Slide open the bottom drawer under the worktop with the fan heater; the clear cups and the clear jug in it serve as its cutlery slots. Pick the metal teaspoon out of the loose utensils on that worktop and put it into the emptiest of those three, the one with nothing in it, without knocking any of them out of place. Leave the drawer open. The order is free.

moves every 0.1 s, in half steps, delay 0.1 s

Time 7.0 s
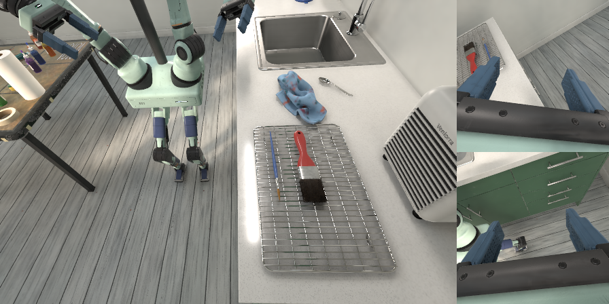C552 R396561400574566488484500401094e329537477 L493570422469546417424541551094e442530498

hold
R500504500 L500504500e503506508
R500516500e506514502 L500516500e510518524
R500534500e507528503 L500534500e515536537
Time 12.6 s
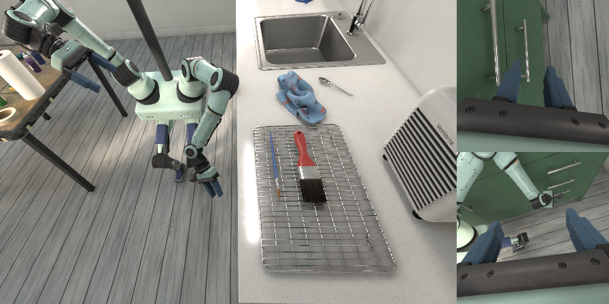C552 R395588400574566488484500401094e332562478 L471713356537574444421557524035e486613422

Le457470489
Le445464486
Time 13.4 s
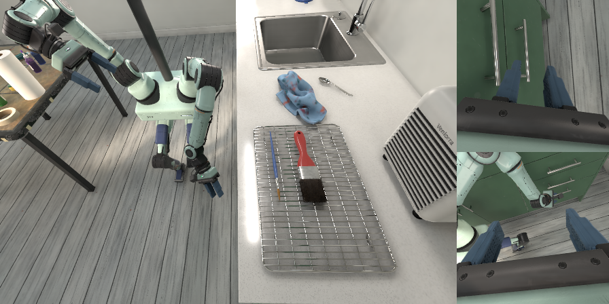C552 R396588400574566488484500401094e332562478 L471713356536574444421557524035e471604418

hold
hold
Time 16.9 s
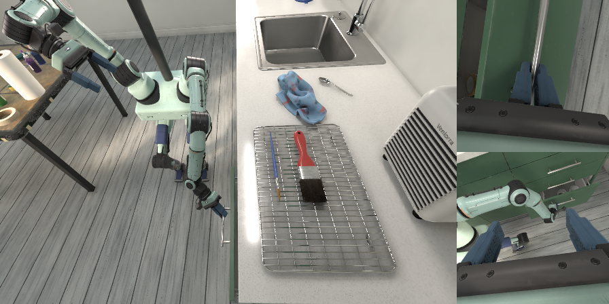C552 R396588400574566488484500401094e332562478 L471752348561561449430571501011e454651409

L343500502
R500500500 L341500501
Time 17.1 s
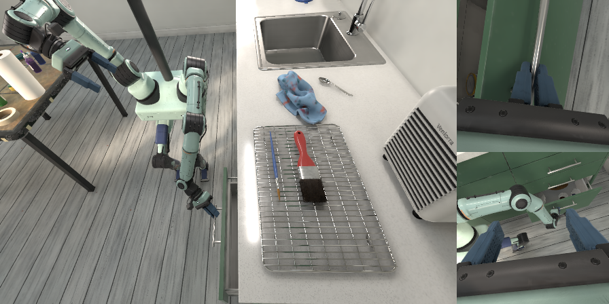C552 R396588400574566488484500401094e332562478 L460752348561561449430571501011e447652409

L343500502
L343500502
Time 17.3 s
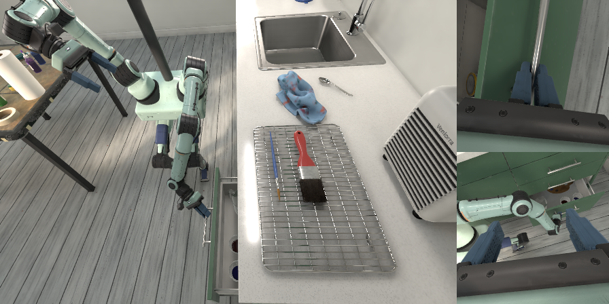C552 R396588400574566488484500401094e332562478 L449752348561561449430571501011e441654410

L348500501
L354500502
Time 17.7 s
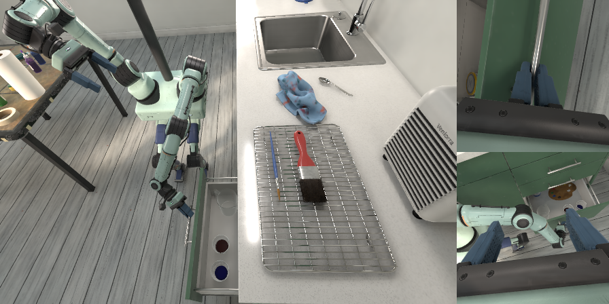C552 R396588400574566488484500401094e332562478 L431752349561561450430571501011e431658412

L409500499
L433500500
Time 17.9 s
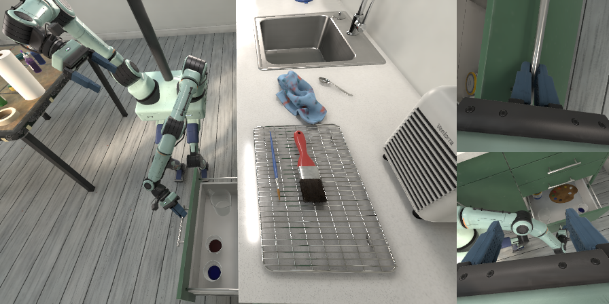C552 R396588400574566488484500401094e332562478 L422752349561562450429571501011e423663416

L455500499
hold
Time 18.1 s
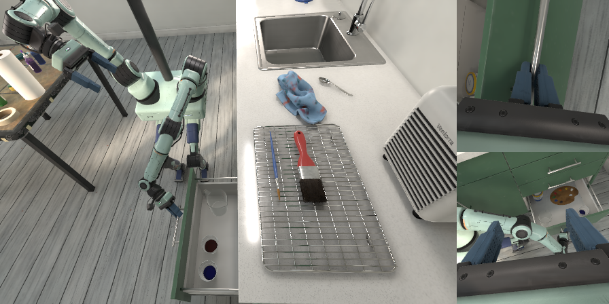C552 R396588400574566488484500401094e332562478 L418752349561562450429571501011e420665417

hold
hold
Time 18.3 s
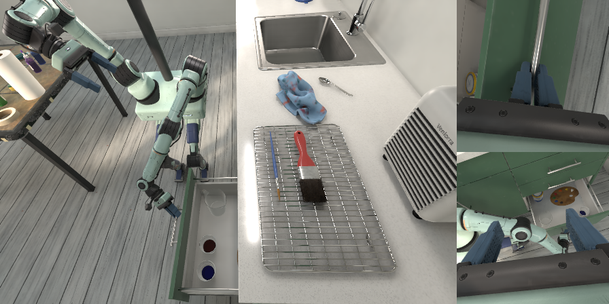C552 R396588400574566488484500401094e332562478 L417752349561562450429571501011e420665418

hold
L500500500500500500500
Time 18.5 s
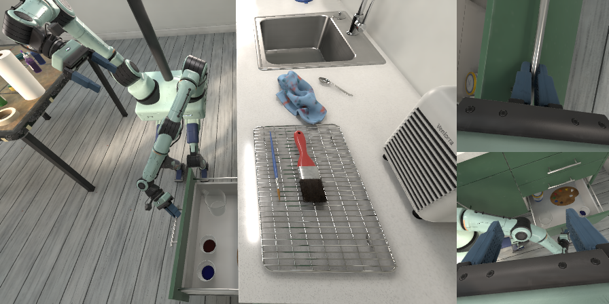C552 R396588400574566488484500401094e332562478 L417752349561562450429571501011e420665418

hold
hold
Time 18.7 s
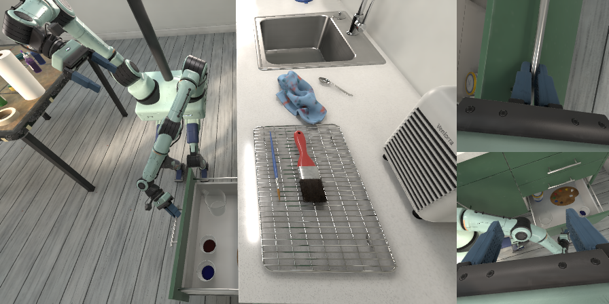C552 R396588400574566488484500401094e332562478 L417752349561562450429571501011e420665418

hold
L500500500500500500515
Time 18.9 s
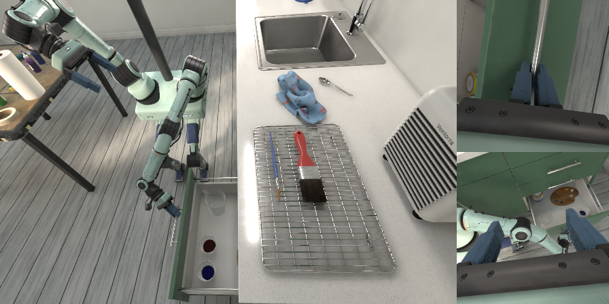C552 R396588400574566488484500401094e332562478 L417752349561562450429571501011e420665418

hold
hold
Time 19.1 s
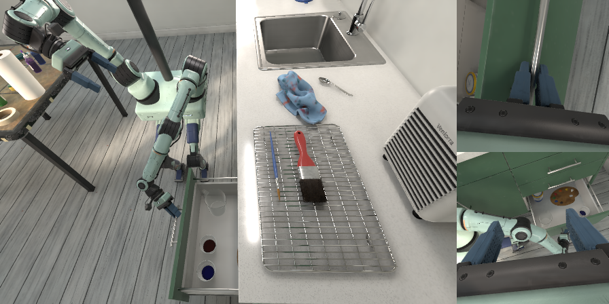C552 R396588400574566488484500401094e332562478 L417752349561562450429571501026e420665418

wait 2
L486490507499502502500
L469476517497504503500
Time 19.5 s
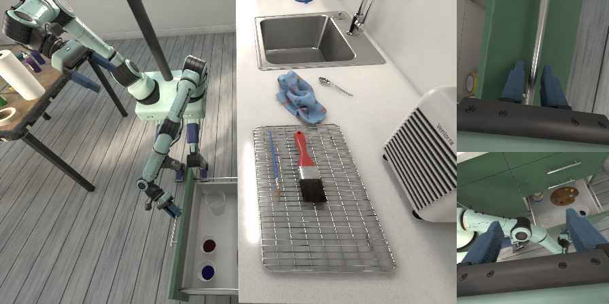C552 R396588400574566488484500401094e332562478 L417752349561562450429571501026e420665418

L463446526496504505500
L471418529497504507500
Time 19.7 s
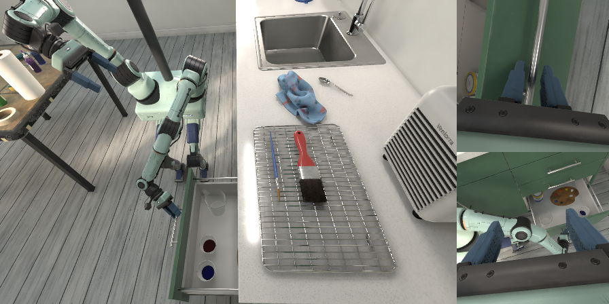C552 R396588400574566488484500401094e332562478 L415751350560562449429570502026e420661416

L498390521495506511500
L528372512496506516500
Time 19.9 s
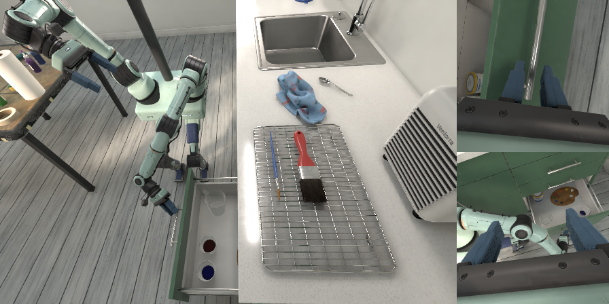C552 R396588400574566488484500401094e332562478 L412745352558562447427569502026e422652413

L550362504494508519500
L563356500493510521500
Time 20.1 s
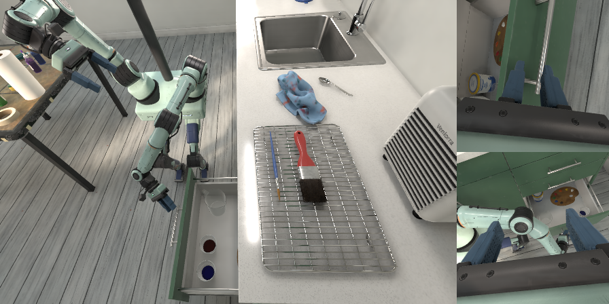C552 R396588400574566488484500401094e332562478 L413738353555563446425567502026e425646411

L567356500493510523500
L566354502490512524500
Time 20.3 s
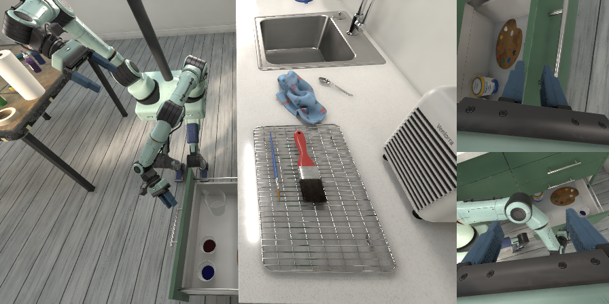C552 R396588400574566488484500401094e332562478 L417727353550565443422563503026e432633409

L568356504489512526500
L567356506489512526500
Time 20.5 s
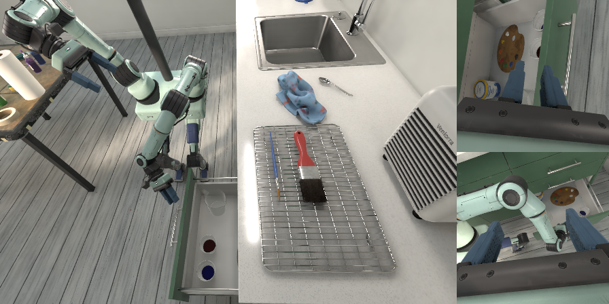C552 R396588400574566488484500401094e332562478 L423713353543567439418556504026e445615411

L568356509488512528500
L566356513488512528500
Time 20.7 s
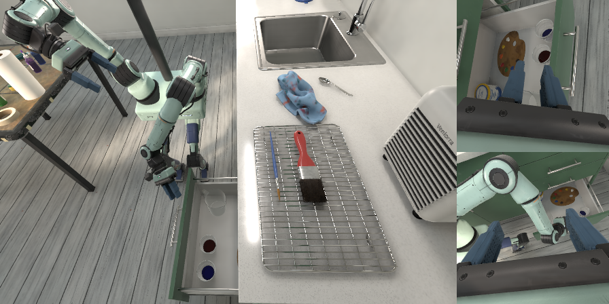C552 R396588400574566488484500401094e332562478 L428703353536568436414551505026e453604415

L567356517487514527500
L565356521487514527500
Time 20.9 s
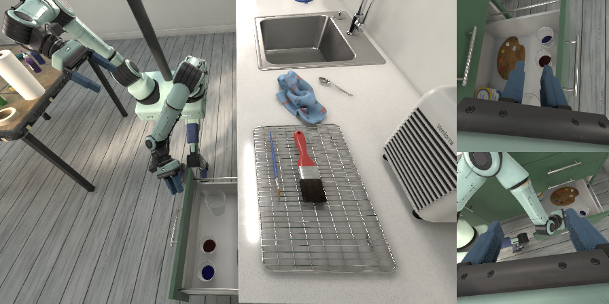C552 R396588400574566488484500401094e332562478 L433692354529568433411544507026e461594421

L566356523487512527500
L565358525487512527500
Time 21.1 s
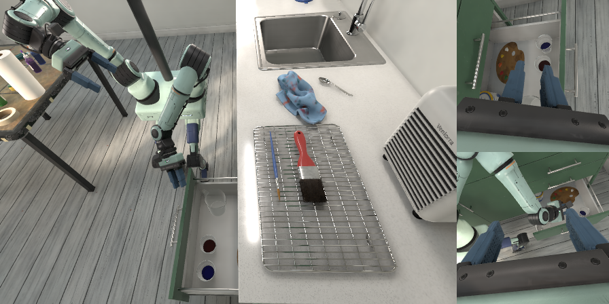C552 R396588400574566488484500401094e332562478 L438681356521568429408538509026e468584430

L566360530487510525500
L567360532487510525500
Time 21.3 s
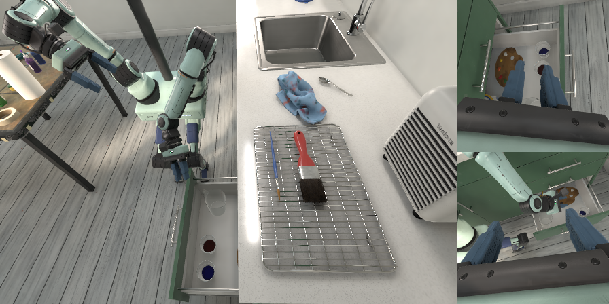C552 R396588400574566488484500401094e332562478 L442673357516567427406533510026e470580436

L570360536488510523500
L571360538489508521503
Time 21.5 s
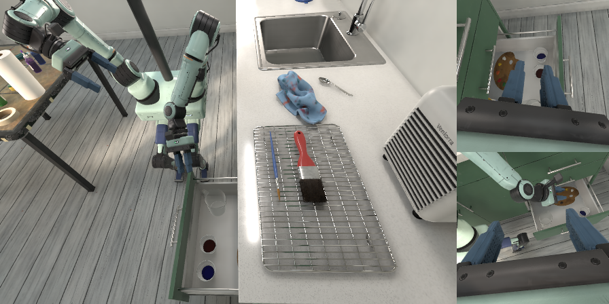C552 R396588400574566488484500401094e332562478 L448660360508564424404526511026e474569453

L574362542490506520500
L575366542491504516500
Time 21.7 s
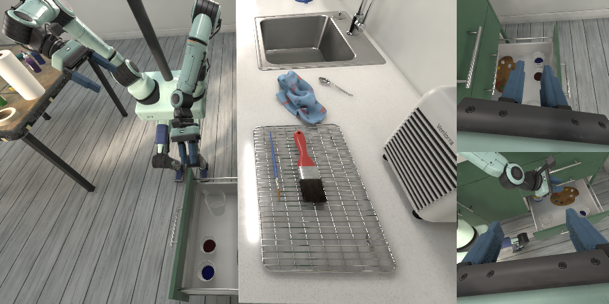C552 R396588400574566488484500401094e332562478 L452652362504563422403522513029e474566459

L570380540493502512500
L563396535494500510500
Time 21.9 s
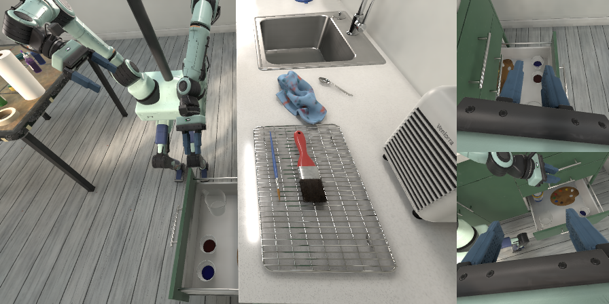C552 R396588400574566488484500401094e332562478 L459639366500561421402517513029e471560475

L555410530494498508500
L557412530495496507500
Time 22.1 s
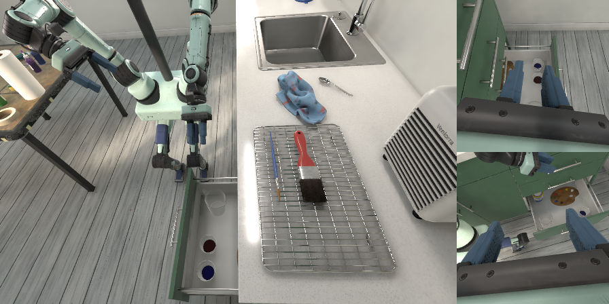C552 R396588400574566488484500401094e332562478 L463633368498560420402515513029e469559479

L570406536496494505500
L584400544498492504500
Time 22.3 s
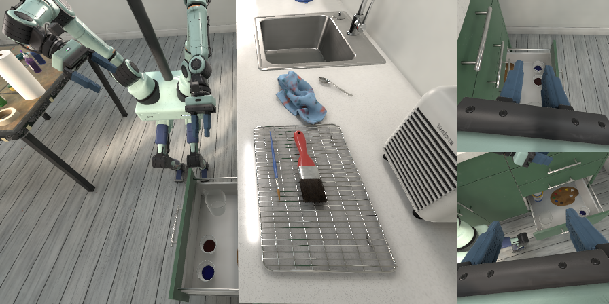C552 R396588400574566488484500401094e332562478 L468625371498558419402513512029e458556486

L598394550500488504500
L608398554502484505500
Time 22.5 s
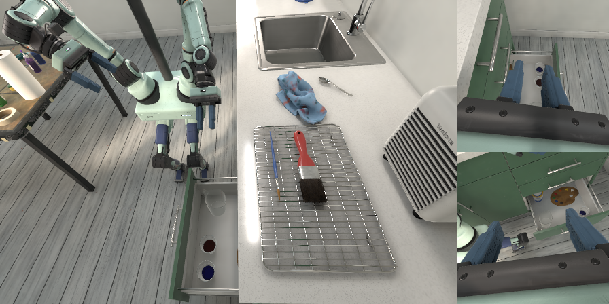C552 R396588400574566488484500401094e332562478 L473619373498557418401512510029e455556487

L616402555504480506500
L624410556503478508503
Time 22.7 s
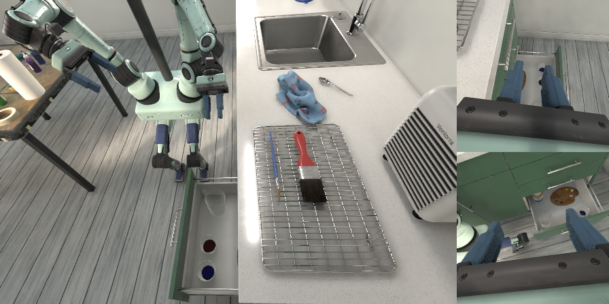C552 R396588400574566488484500401094e332562478 L480611377500558418401511507029e448556489

L630416557503478508500
L636424557501476507500
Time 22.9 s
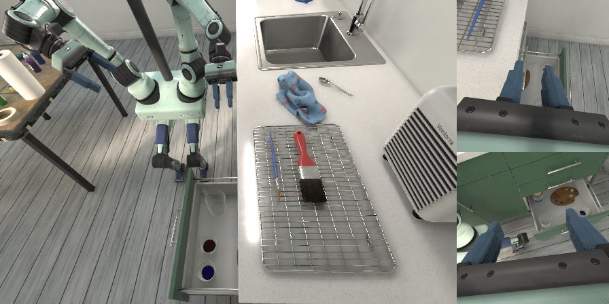C552 R396588400574566488484500401094e332562478 L492603382505559419400508500032e445556489

L640432559502474505500
L642442560502472505500
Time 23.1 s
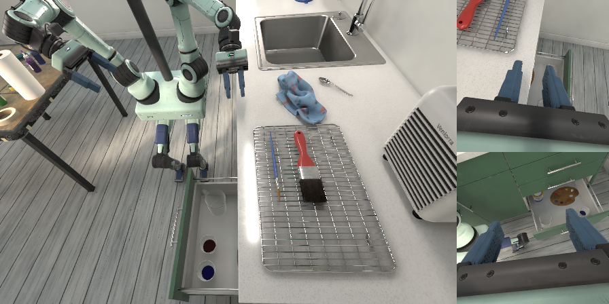C552 R396588400574566488484500401094e332562478 L502597386508559420400506495032e446556487

L646450561501472507500
L648460562500472506500
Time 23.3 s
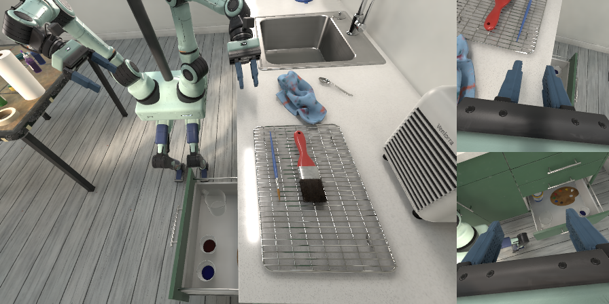C552 R396588400574566488484500401094e332562478 L510593390512560421401506489032e447556486

L651470563500472506500
L651482563498470506500
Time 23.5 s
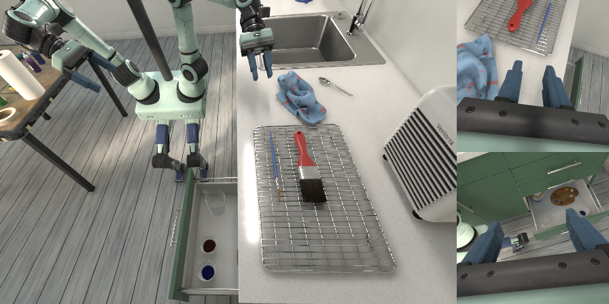C552 R396588400574566488484500401094e332562478 L521590394516560422402503482032e450556484

L652494566498470506500
L650510565498470506500
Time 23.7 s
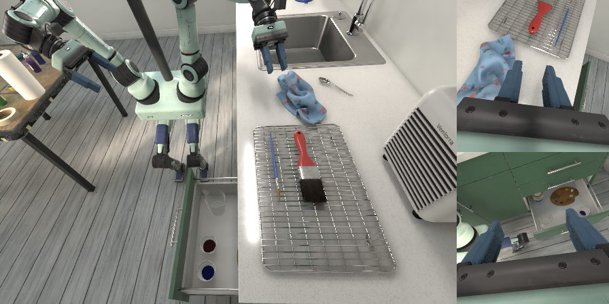C552 R396588400574566488484500401094e332562478 L532588399521560423403502475032e455556482

L648528566500470504500
L644546565500472504500
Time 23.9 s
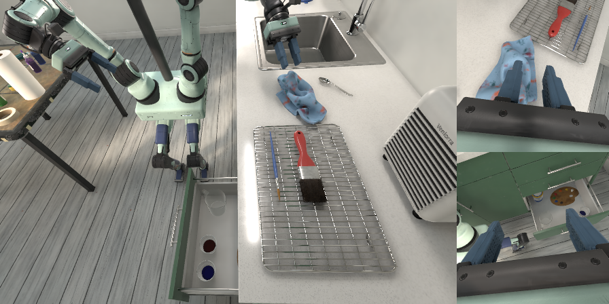C552 R396588400574566488484500401094e332562478 L546588405527560425406500466032e463558478

L640562565503474503500
L633572565504474502500
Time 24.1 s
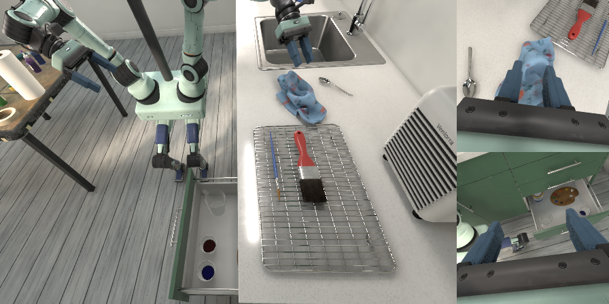C552 R396588400574566488484500401094e332562478 L554591408531561427408499461032e466559477

L626578562506476500500
L611574555504478500500
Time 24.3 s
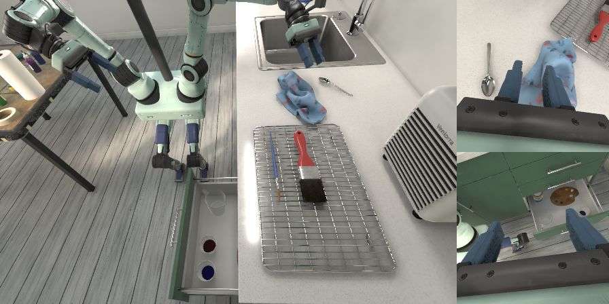C552 R396588400574566488484500401094e332562478 L565596413535562429411498455032e472561475

L587562545504484500500
L562546533503488499500
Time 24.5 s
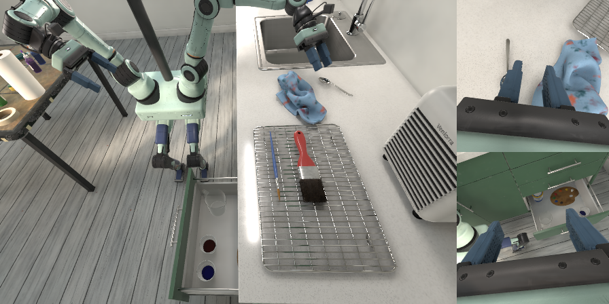C552 R396588400574566488484500401094e332562478 L574601418539563433414499449032e478563473

L535526519
hold
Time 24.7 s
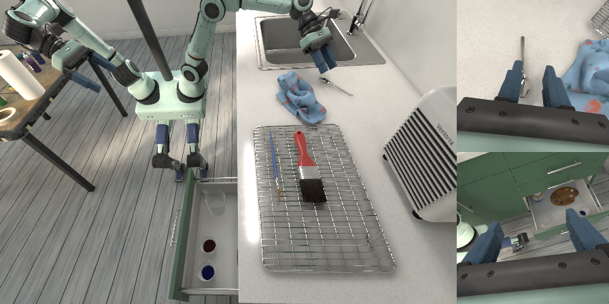C552 R396588400574566488484500401094e332562478 L579606421541563434415499447032e482565472

hold
hold
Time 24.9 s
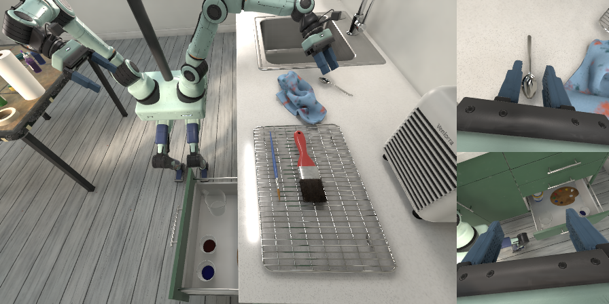C552 R396588400574566488484500401094e332562478 L581607422542563435416500445032e483566471

hold
L509514489500498500497
L517528479500494500500
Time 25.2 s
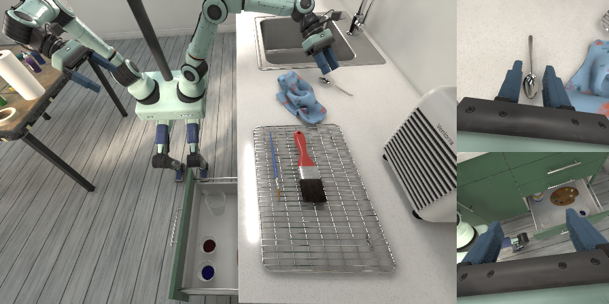C552 R396588400574566488484500401094e332562478 L582607422542563435417500445032e483566471

L524540469500492500497
L527544466
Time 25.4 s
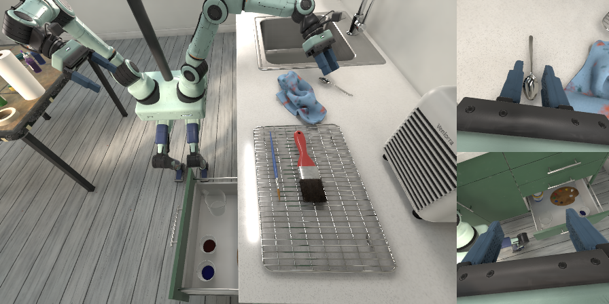C552 R396588400574566488484500401094e332562478 L583609420543563436417500444026e484567471

L525540467500494500500
L521536470
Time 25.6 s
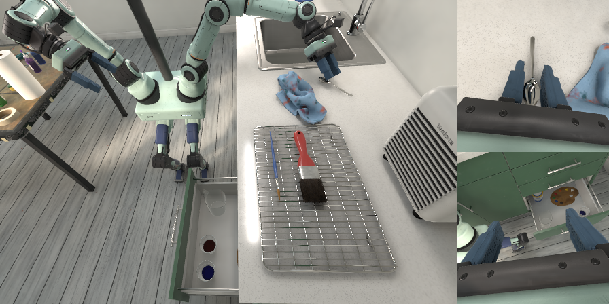C552 R396588400574566488484500401094e332562478 L585613418545563437418500442026e486568469

L516526478
hold
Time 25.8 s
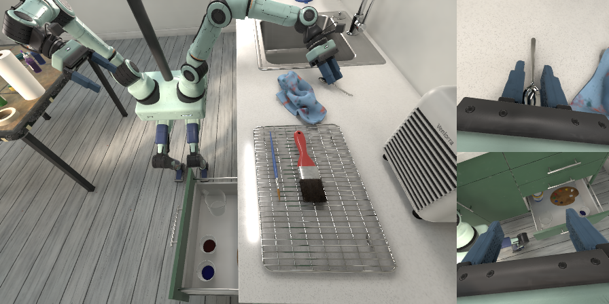C552 R396588400574566488484500401094e332562478 L587615415545564437419500441026e488570468

hold
L501500498500500500497
